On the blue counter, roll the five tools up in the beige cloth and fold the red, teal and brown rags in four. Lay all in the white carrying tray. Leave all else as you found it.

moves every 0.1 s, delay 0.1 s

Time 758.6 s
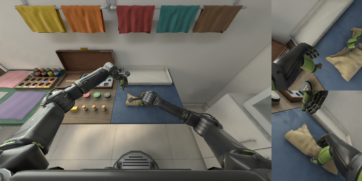C549 R510647349500600505486495599044t515514624i521574626m504572625r487569622l472569609e581606285 L475630373506597478468481407030t515475625i521431625m504431625r487430621l472429609e416581301 E500549

L475481486508501499500
L474483485508501499500
L475484485508500499500
R500499499 L479487487506500499500
L485490490504500499500
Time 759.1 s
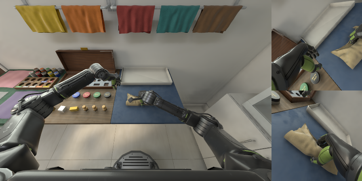C549 R510647349500600505486495599044t515514624i521574626m504572625r487569622l473568609e581606285 L462621367508599493467496406030t515475625i521431625m504431625r487430621l472429609e398579291 E500549

L492494495502500500500
hold
hold
hold
hold
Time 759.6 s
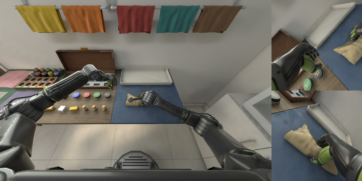C549 R510647350500600505486495599044t515514624i521574626m504572625r487569622l473568609e581606285 L458619364508600497467500406030t515475625i521431625m504431625r487430621l472429609e393578288 E500549

hold
L501499499
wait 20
R501498499
R501497499
R501496499
R500496499
R500496499
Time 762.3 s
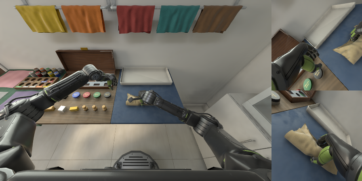C549 R510646349500600505486496599044t515514624i521574626m504572625r487569622l473568609e581606285 L458619364508600497467500406030t515475625i521431625m504431625r487430621l472429609e393578288 E500549

R500495500
R501494500
R501494499
R501493499
R500493499
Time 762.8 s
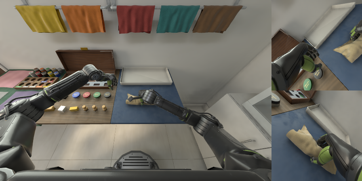C549 R510645349500600505486495599044t515514624i521573626m504572625r487569622l473568609e581605286 L458619364508600497467500406030t515475625i521431625m504431625r487430621l472429609e393578288 E500549

R500493499
R500494499
R501495499
Rt500508500
hold
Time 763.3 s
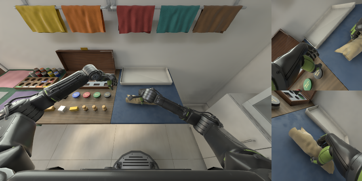C549 R510642349500600505486495599044t515514624i521573626m504572625r487569622l473568609e581604287 L458619364508600497467500406030t515475625i521431625m504431625r487430621l472429609e393578288 E500549

Rm500498500
Rt500504500i500496500m500497500r500499500l500498500
Rt500503500m500497500l500497500
Rt500503500i500497500m500497500
Rt500504499i500497500m500497500r500499500l500497500
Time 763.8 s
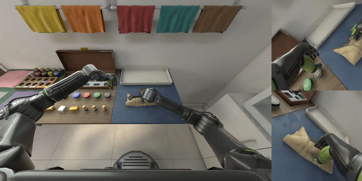C549 R510642350500600505486495599030t516523624i521567625m504568625r488567622l473567609e581604287 L458619364508600497467500406030t515475625i521431625m504431625r487430621l472429609e393578288 E500549

Ri500497500m500497500l500497500
Rt500503500i500497500m500497500l500497500
Rt500502500
Rt500502500i500498500m500498500r500499500l500498500
R501499499t500503500i500497500m500498500l500498500
Rm500498500l500498500
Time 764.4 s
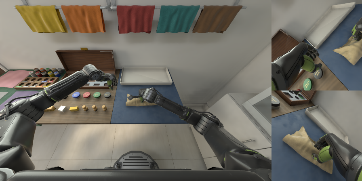C549 R510642350500600505486495599020t516528624i521562625m504564625r488566622l473562609e581604287 L458619364508600497467500406030t515475625i521431625m504431625r487430621l472429609e393578288 E500549

Rt500503500i500497500m500498500l500498500
Rm500497500l500497500
Rt500503500i500497500m500497500l500497500
Ri500497499l500497500
Rt500504499i500497499m500497499r500499500
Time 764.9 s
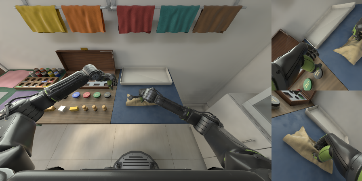C549 R510642350500600505486495599012t516532624i521559625m504560625r488565622l472558609e581604287 L458619364508600497467500406030t515475625i521431625m504431625r487430621l472429609e393578288 E500549

Rt500505498i500496499m500497499l500498500
hold
Rr500499500
hold
Rt500501500m500499500
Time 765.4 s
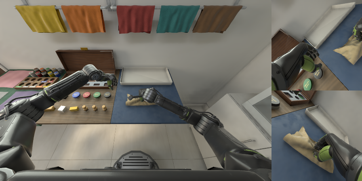C549 R510642350500600505486495599003t516537622i521554624m504556624r488564622l472555609e581604287 L458619364508600497467500406030t515475625i521431625m504431625r487430621l472429609e393578288 E500549

Rr500499500
R501498499l500499500
R501497499t500502500i500499500
R501496499m500499500r500499500
R500496499l500499500
R500496499i500498499
R500495499t500502500m500499500r500499500l500499500
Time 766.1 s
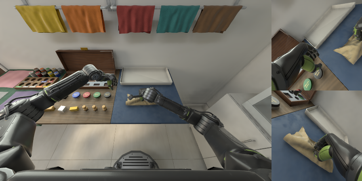C549 R510641349500600505486495599001t516539622i521554624m504555624r488562621l472554609e581604287 L458619364508600497467500406030t515475625i521431625m504431625r487430621l472429609e393578288 E500549

R501495499
R501495499
R501495499t499499500i500499500l500499500
R500495499t499498501i500500501m500500501
R500496499
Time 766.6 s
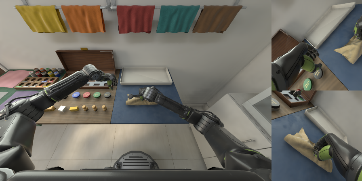C549 R510639349500600505486495599000t516539623i521554624m504554624r488562621l472553609e582603287 L458619364508600497467500406030t515475625i521431625m504431625r487430621l472429609e393578288 E500549

R500496499i500499500
R501496499t500501500i500498500m500499500l500498500
Rm500498500
Ri500498500
Rt500502500
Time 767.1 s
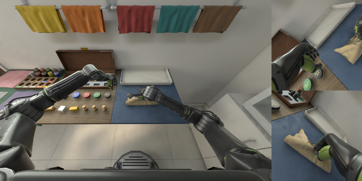C549 R510637349500600505486495599000t515537624i521552625m504553625r488562621l472550609e582603288 L458619364508600497467500406030t515475625i521431625m504431625r487430621l472429609e393578288 E500549

Rm500499500l501499500
Ri500498499
Rt500504499i499497499m500498499
Rt500507498i499495499m500497499r500499500
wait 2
Rt501508498i500494498r500499500
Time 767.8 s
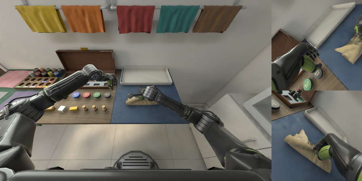C549 R510637349500600505486495599000t515538624i521551626m504550625r488561621l473549609e582603288 L458619364508600497467500406030t515475625i521431625m504431625r487430621l472429609e393578288 E500549

Rm500498500
R500498499m500498499
R500497500t501508497i499494498m500497499r500499500
R501496500
R501496499e503496502
R501495499t501509497r500499500
R500495499i500494498
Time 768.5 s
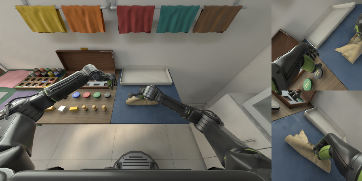C549 R510637349500600505486495599000t515538624i521551626m504549625r488559621l473549609e582602288 L458619364508600497467500406030t515475625i521431625m504431625r487430621l472429609e393578288 E500549

R500495499 L501499499
R501495499r500499500
R501496499
R501497499
R500497499
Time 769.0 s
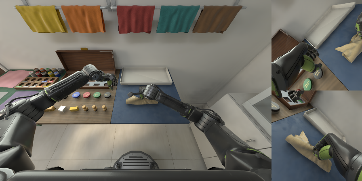C549 R510635349500600505486495599000t515538624i522550626m504549625r488558621l473549609e582601289 L458619364508600497467500406030t515475625i521431625m504431625r487430621l472429609e393578288 E500549

Rr500499500
hold
hold
R501498499
R501497499r500499500
R501496499
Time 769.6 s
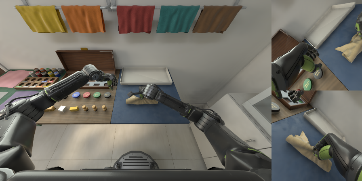C549 R510634349500600505486495599000t515538624i522550626m504549625r488557621l473549609e582601289 L458619364508600497467500406030t515475625i521431625m504431625r487430621l472429609e393578288 E500549

R501496499
R501496499
R500496500
R500496500
R500495499
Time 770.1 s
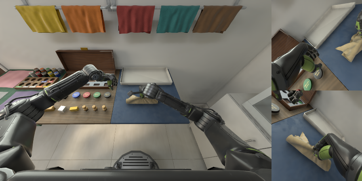C549 R510633350500600505486495599000t515538624i522550626m504549625r488556621l473549609e582601290 L458619364508600497467500406030t515475625i521431625m504431625r487430621l472429609e393578288 E500549

R501495499
R501495499
R501495499
R501495500
R500495500
